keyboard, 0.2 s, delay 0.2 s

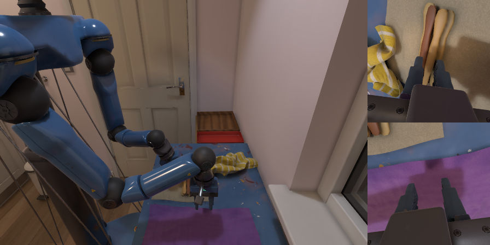R 45 620 478, 0 100 0, 100 0 -7, 40. L -35 635 652, 45 89 -3, -89 45 3, 20. Base. Camera 1504, -2 48 87, 100 5 0

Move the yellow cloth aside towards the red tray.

L> d4 r12 w11 k2 q4 j1 z12
